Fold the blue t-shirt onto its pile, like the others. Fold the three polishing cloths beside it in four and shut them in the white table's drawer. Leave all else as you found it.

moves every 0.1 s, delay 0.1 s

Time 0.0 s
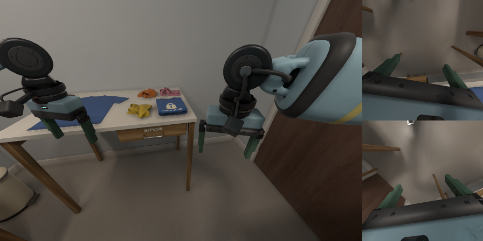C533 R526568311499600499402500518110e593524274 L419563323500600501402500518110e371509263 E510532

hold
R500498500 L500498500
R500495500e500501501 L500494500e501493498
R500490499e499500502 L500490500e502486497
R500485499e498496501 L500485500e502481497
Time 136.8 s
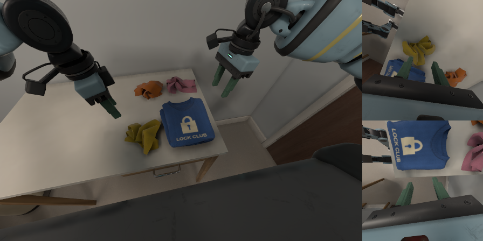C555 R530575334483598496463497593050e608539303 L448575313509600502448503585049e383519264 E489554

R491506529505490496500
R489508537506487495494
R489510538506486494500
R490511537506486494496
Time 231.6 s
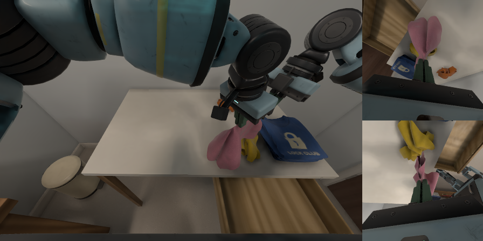C546 R560571322470594484545500411002e624543274 L542569313529594515455500589002e450509292 E500546

hold
hold
hold
hold
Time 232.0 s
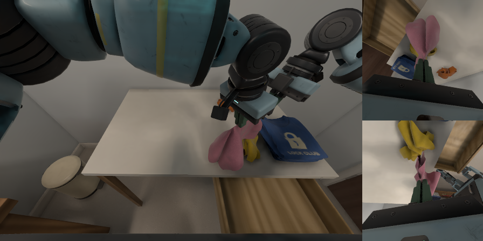C546 R560571322470594484545500411002e624543274 L542569313529594515455500589002e450509292 E500546

hold
hold
hold
hold
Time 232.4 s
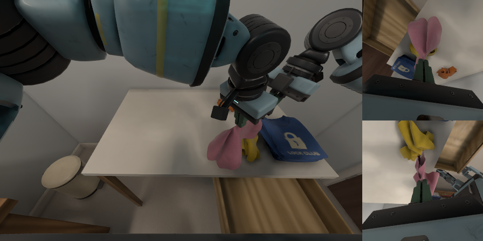C546 R560571322470594484545500411002e624543274 L542569313529594515455500589002e450509292 E500546

hold
hold
hold
hold
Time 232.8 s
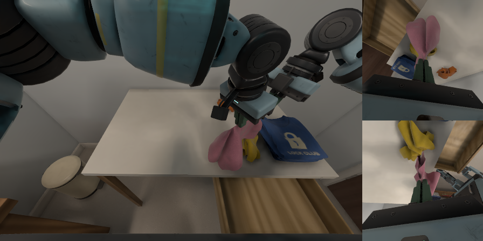C546 R560571322470594484545500411002e624543274 L542569313529594515455500589002e450509292 E500546

hold
hold
hold
hold
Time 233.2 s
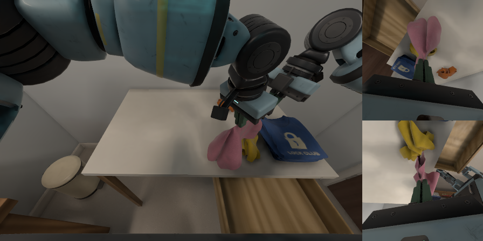C546 R560571322470594484545500411002e624543274 L542569313529594515455500589002e450509292 E500546

hold
hold
hold
hold
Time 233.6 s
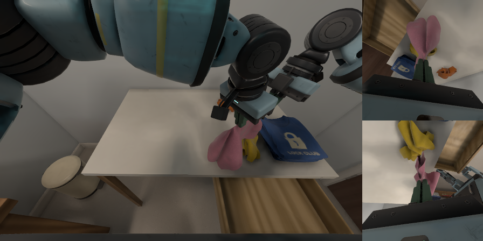C546 R560571322470594484545500411002e624543274 L542569313529594515455500589002e450509292 E500546

hold
hold
R495495500501502501500 L494495501501502501500
R489489500502505501500 L486489503502505501500
R481483499503509501500 L478483505503508501500
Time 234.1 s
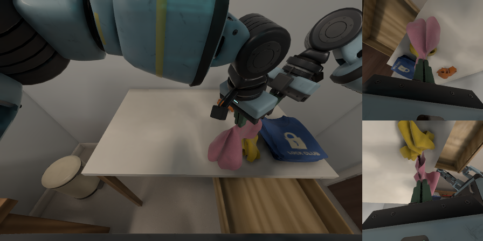C546 R559570322469594485544500410002e624543274 L541568313529594515456499590002e449508292 E500546

R476478500504511501500 L473479507503510502500e474491498
R474477500505512502500 L471477507503511502500e473491497
R473477500505512502500 L470477507504510502500e472493497
R473477500504512502500 L470478508505510502500e472495497
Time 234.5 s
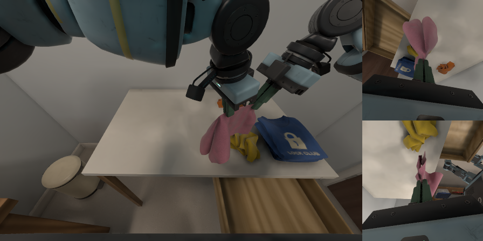C546 R549561322466594496529507405002e622539276 L530559316529594516469494595002e439505291 E500546

R472477500505511501500 L470477508505510502500e473494495
R472478500506510501500 L470478508505509501500e472495494
R472478501506510501500 L471478508505508501500e472497494
R471477502505510501500 L471478507505507501500e473497493
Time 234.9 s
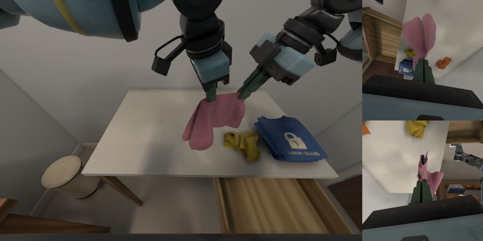C546 R537551322464593510512515402002e617532280 L517549319530594519484486598002e426503289 E500546

R472479502505509501500 L471479508506507500528e474497492
R477483501505508501500 L476483506505506500500
R483488501504506501500 L484488504503505501500
R492493500 L493493503
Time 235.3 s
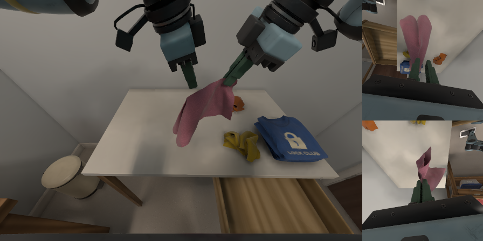C546 R525542323466591522498523403002e609525284 L505540322532592523494478597023e415502286 E500546

hold
hold
hold
R499497500499504500500 L496497500501500497500
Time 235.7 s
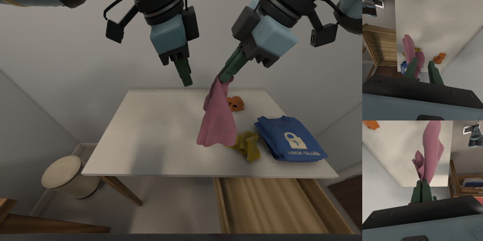C546 R523540323466591524496524403002e607523284 L503539323531592523497477597030e414502286 E500546

R500494500499508500500 L492493500501500495500
R499491500499512500500e497487497 L486492500500501493500
R499489500498515500500 L482493499500501491500
R499488500498517500500 L477495499500501490500
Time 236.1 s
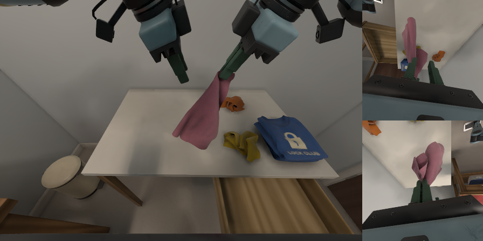C546 R523538323468591527485523404002e606520284 L499536323538590523496476597030e408504285 E500546

R499489500498517500500 L475498500500501490500
R499491500498517502500 L479500499499500490500e469515490
R499494500498517503500 L484501498498499490500e474513490
R500496500498517503500 L486502497497499490500
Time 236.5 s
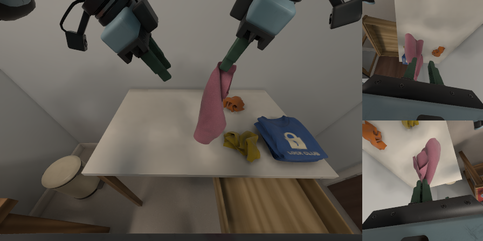C546 R523533323475592531460519410002e603515284 L490535323551583523493478597030e393511281 E500546

R499496500498517503500 L485504496497499490500
R498496500498517504500 L483506495497499490500
R498496500498516504500 L482506494497500490500
R498497500498516503500 L482506493497500490500
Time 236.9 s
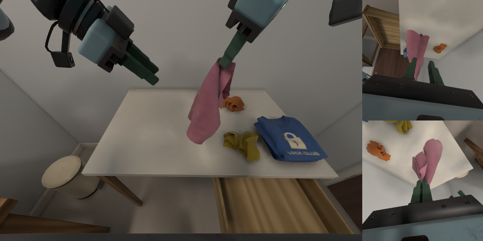C546 R522532323479592534437514424002e602512283 L483537321563575521488483598030e382519276 E500546

R498497500498517503500 L482507492497499491500
R498496500498517504500e496491497 L482508492496499491500
R498496500498517504500 L484509492496499490500
R499497500498517503500 L486509492497499490500
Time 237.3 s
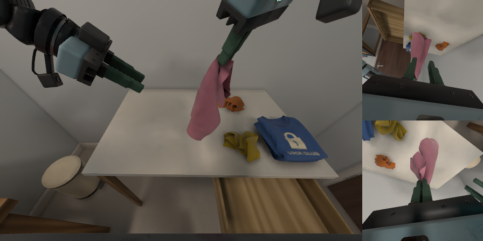C546 R521530323483592536419508442002e599509283 L474540318573566518485490598030e372528269 E500546

R498497500498516503500 L487508492497499490500
R498498500498516504500 L489508492497499490500e486514481
R498499500499517504500 L492508492497499490500e488511482
R499498500499517504500 L495508492499498491500
